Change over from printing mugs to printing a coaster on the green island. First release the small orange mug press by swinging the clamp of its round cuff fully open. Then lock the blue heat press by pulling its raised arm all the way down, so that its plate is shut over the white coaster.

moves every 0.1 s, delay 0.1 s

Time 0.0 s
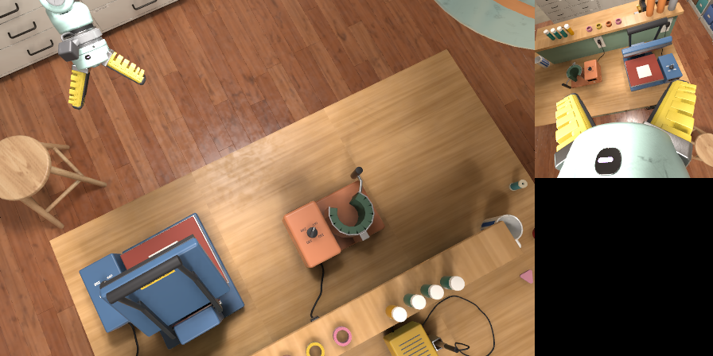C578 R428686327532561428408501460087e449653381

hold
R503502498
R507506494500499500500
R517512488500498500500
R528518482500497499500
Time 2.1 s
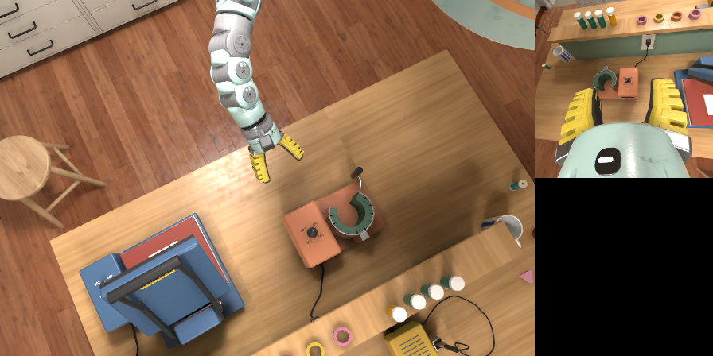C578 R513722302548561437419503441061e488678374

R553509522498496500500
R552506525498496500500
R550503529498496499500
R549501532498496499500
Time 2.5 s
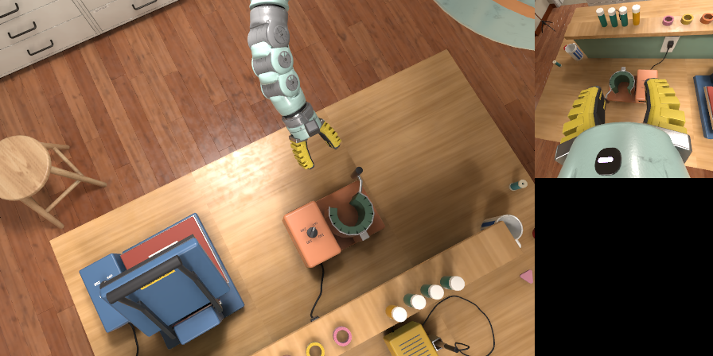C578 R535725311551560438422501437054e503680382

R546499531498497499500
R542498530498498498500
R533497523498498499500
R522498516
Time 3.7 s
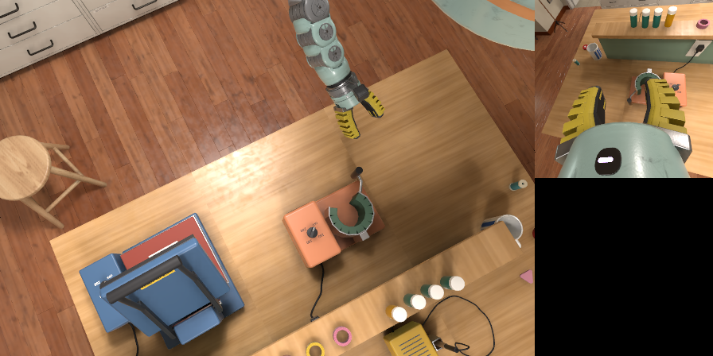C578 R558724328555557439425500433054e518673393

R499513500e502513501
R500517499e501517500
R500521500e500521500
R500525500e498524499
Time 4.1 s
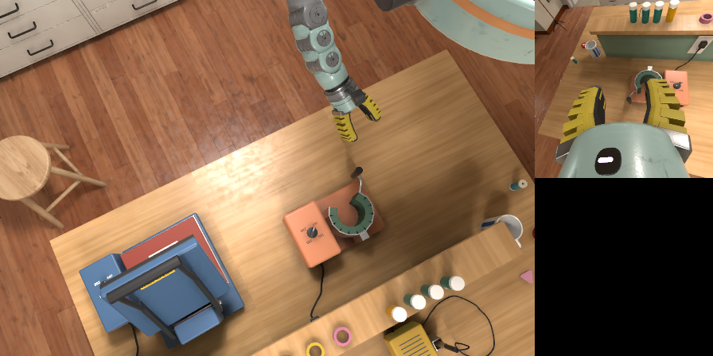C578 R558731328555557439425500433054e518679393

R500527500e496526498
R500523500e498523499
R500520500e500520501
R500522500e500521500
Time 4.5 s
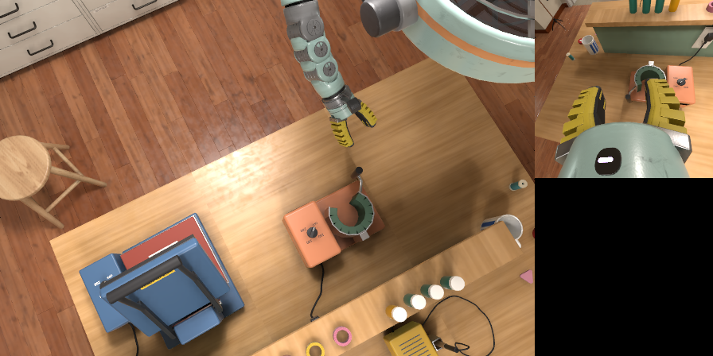C578 R558741328555557439425500433054e517690393

R500521500e500521500
R500521500e501520501
R500522501e501521501
R500522500e500522500
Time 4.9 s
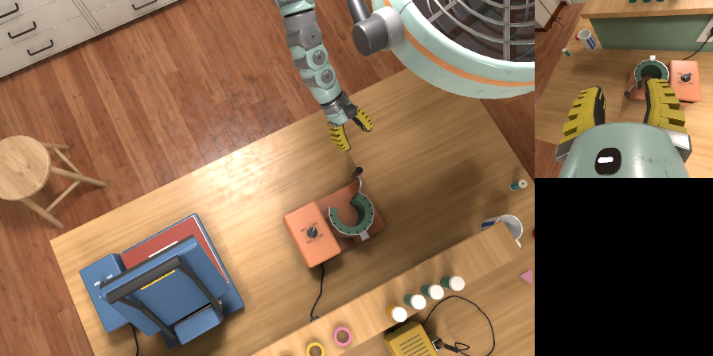C578 R558751328555557439425500433054e517699393

R500521500e500521500
R500521500e500521500
R500520500e501520501
R500523500e500522500
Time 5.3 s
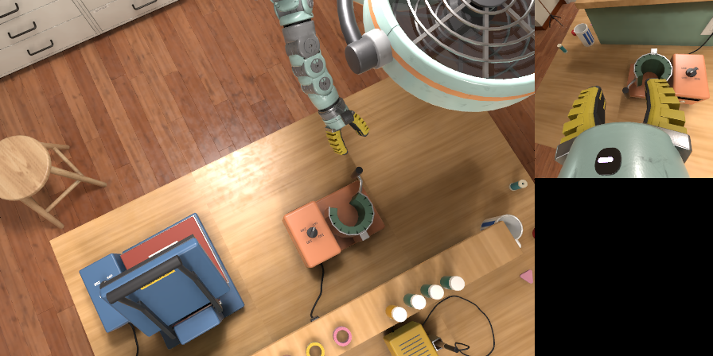C578 R558760328555557439425500433054e517708393

R500522500e500521500
R500519500e501519500
R500519501e500519500
R500519500e499519500
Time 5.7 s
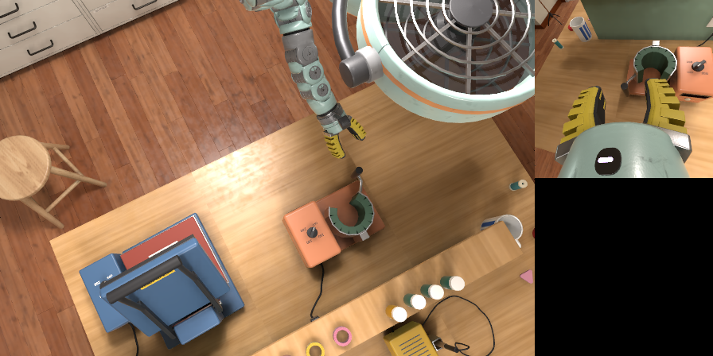C578 R558769328555557439425500433054e517717393

R500519500e500520500
R500521500e501521500
R500522500e500521500
R500520500e500520500
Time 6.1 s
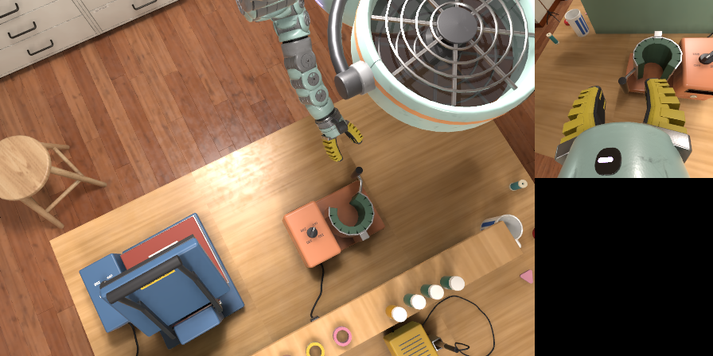C578 R558778328555557439425500433054e517726393

R500518500e501519501
R500520500e501520501
R500520500e502520501
R499517500e504517502
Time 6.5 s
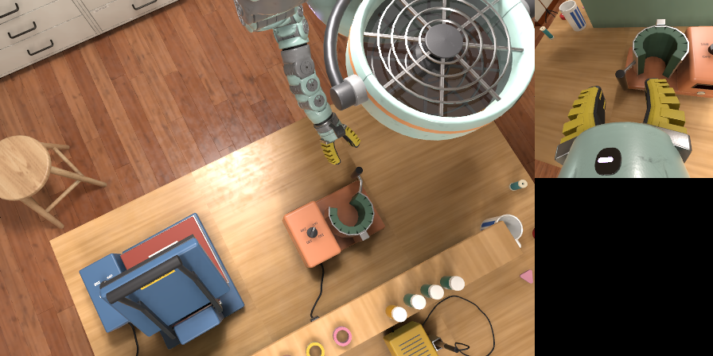C578 R558787328555557439425501433054e517734393

R499512499e503513501
R500507499e501508500
R501503500
hold
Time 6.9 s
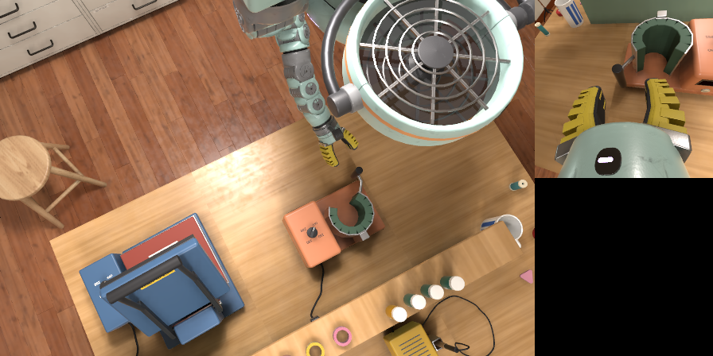C578 R558791328555557439425500434054e519740394

hold
hold
hold
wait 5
R504503497
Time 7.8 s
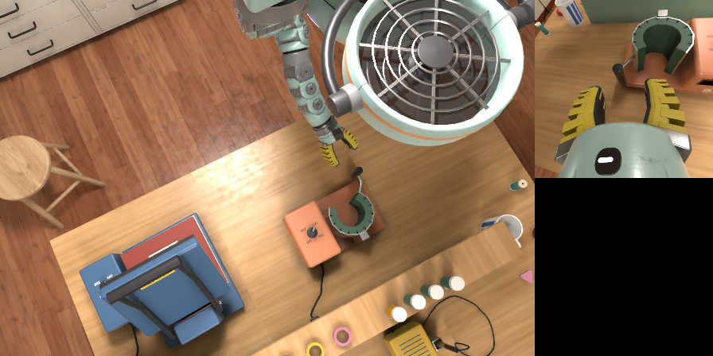C578 R558791328555557439425500433054e518740394

R509506494
R514509488500501501500
R517513486501502502500
R519515484
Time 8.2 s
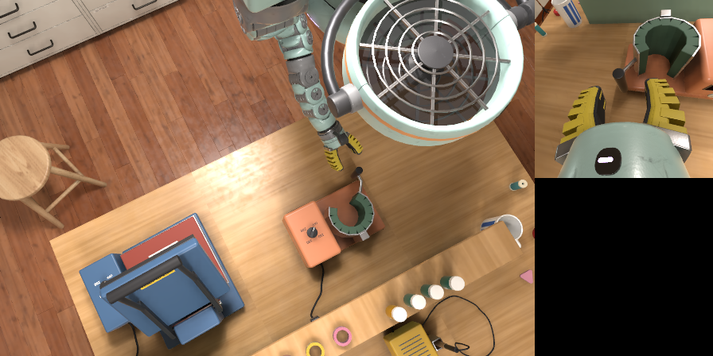C578 R562794324554557438425500434054e521742390

R518515483501501501500
R514514485
R512512488501500500486
R507509491
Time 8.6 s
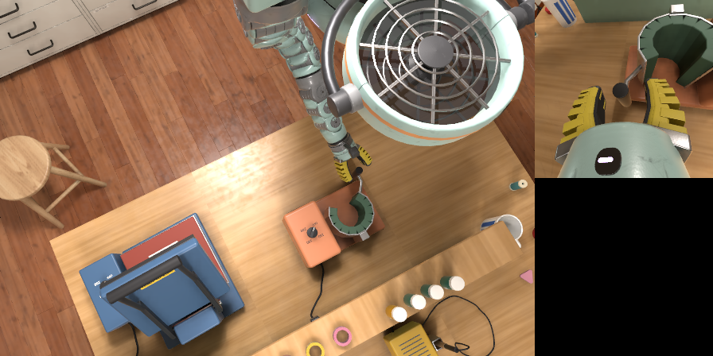C578 R570800317553558438424500435054e526747381

R504506495
R501503498
R500501499
hold
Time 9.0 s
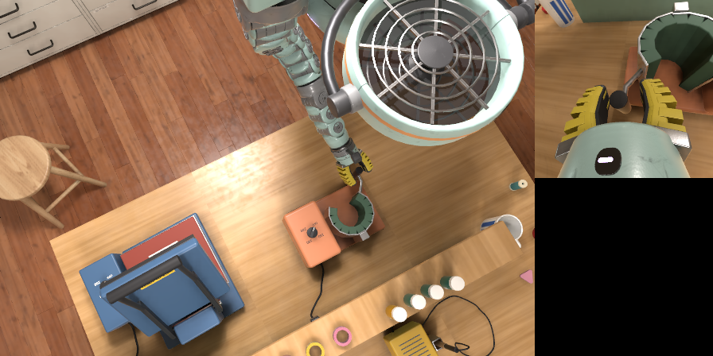C578 R572802315553558438424500435041e526749376

R500500500500500501460
hold
R500500500500500500500
hold
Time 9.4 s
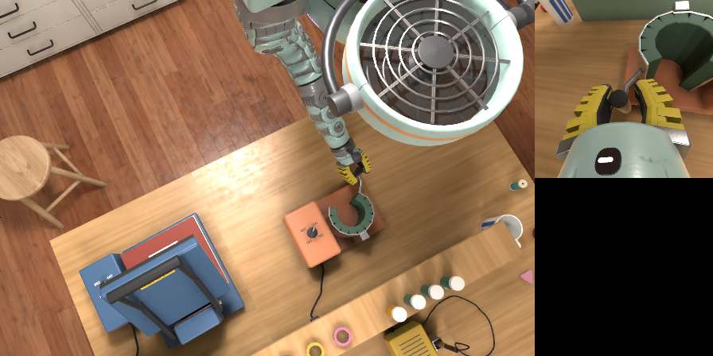C578 R572802315553559438424500435027e526748376

hold
hold
hold
hold
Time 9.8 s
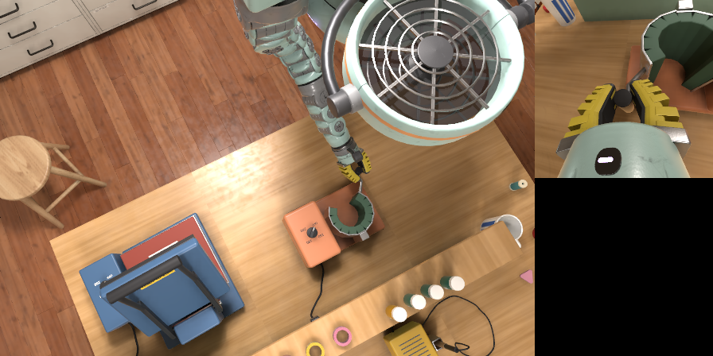C578 R573802316553559439424500435018e526748377

hold
hold
R500500496
R505500496
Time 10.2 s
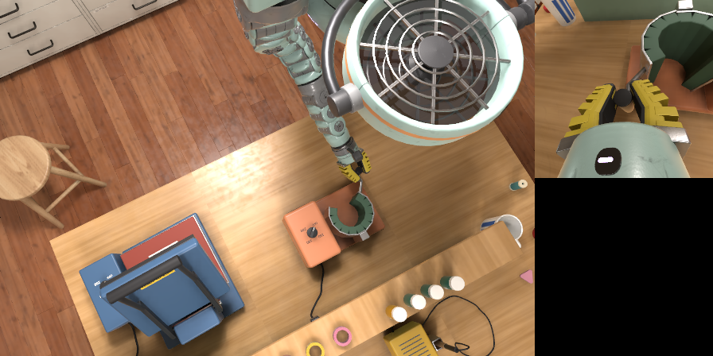C578 R573802316553559439424500435017e526748377

R513500496499501500500
R520500495
R523500494498501500500
R522500493
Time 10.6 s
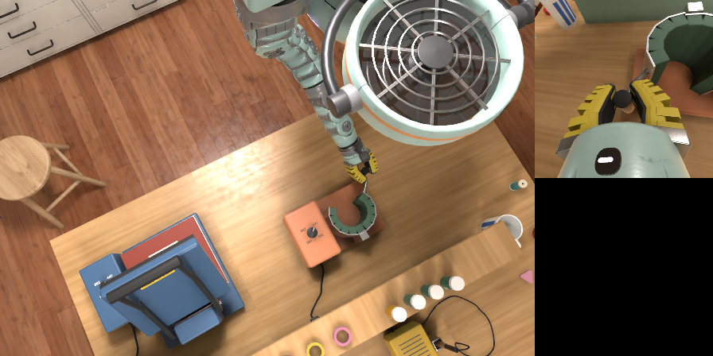C578 R579802316552558438423501436019e529748374

R521500491499500500500
R518501491499501500500
R516501490
R512500491499501500500
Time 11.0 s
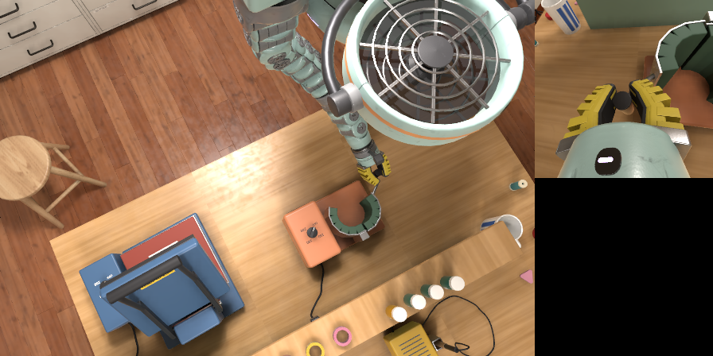C578 R588802314551557436422500437018e534748368

R506500492
R502500494
R500500495
R499500495
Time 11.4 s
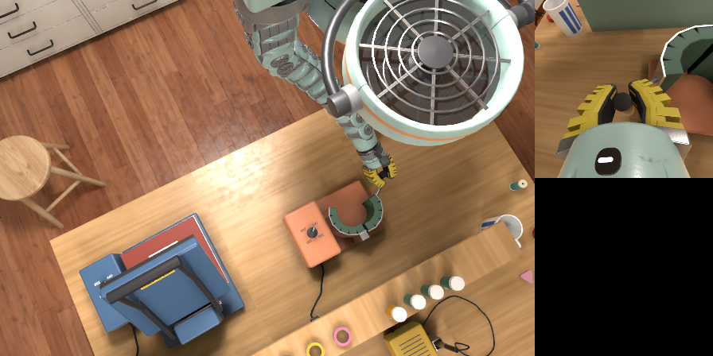C578 R592802313552557437422501437016e537748364

hold
hold
R498500495499501500527
hold
hold
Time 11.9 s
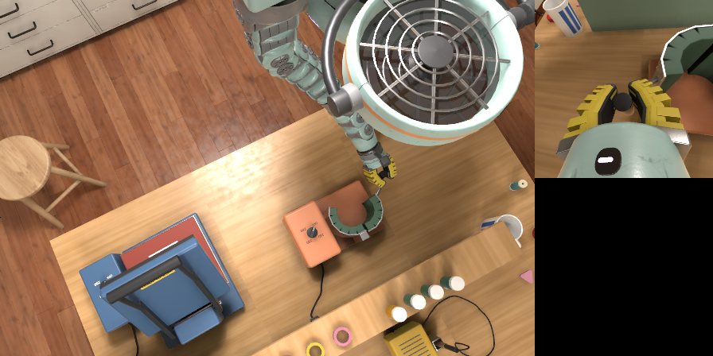C578 R592802313552557437422501437016e537748363

hold
hold
hold
hold
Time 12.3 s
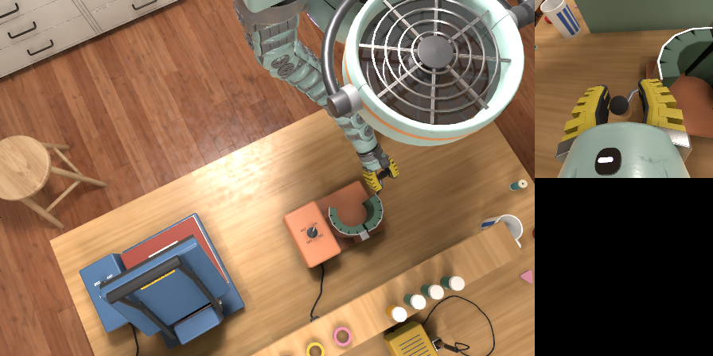C578 R592802311551557436422500438044e537748363

hold
R501497503499500500508
R502493507499500499500
R499486512499500498500
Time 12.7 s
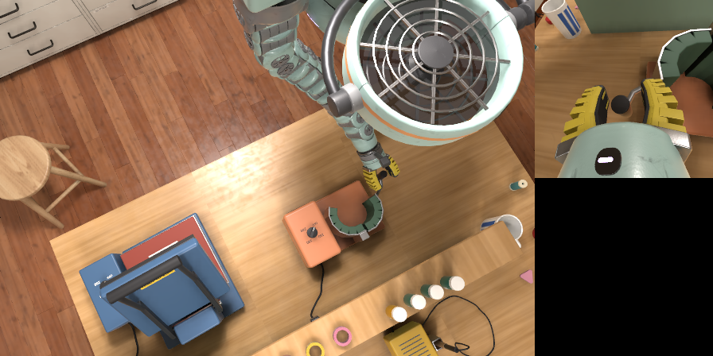C578 R592802312551556435422500438046e537748363

R491477514497501497500
R479475517498503497500
R466482518501505496500
R455490516503506495500
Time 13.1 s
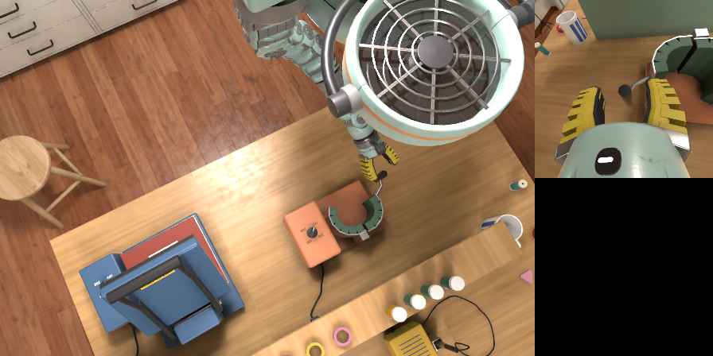C578 R585793318551554433420502440055e535744377

R449498512504506494500
R447503507505507493500
R446507501505508493500
R446508495506508493500
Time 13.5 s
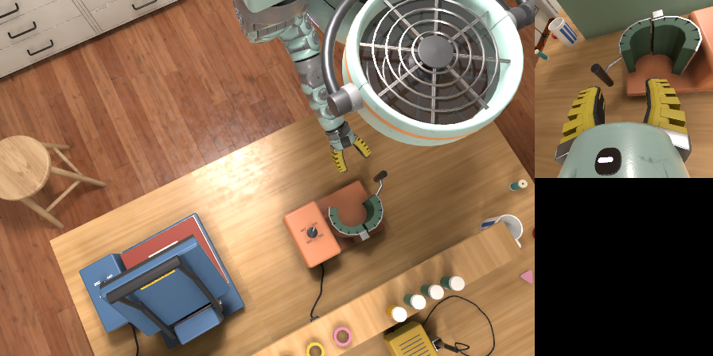C578 R563793323550555432415514449055e525741389

R447508488506509493500
R447507482506510493500
R449505479507509493500
R451501475507509493500
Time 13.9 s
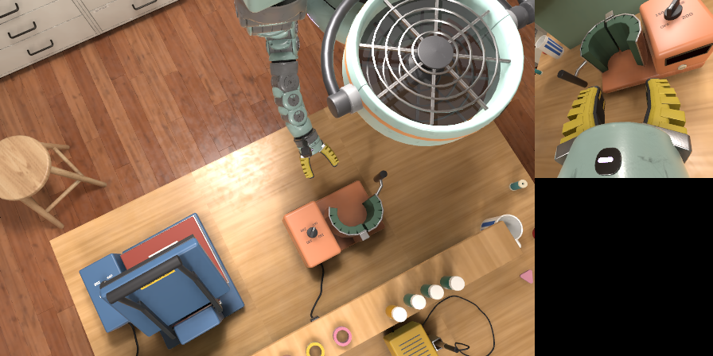C578 R540796317547555431412527462055e513746390

R452497471506510493500
R453492470506510493500
R454486470506511493500
R455483472506511493500
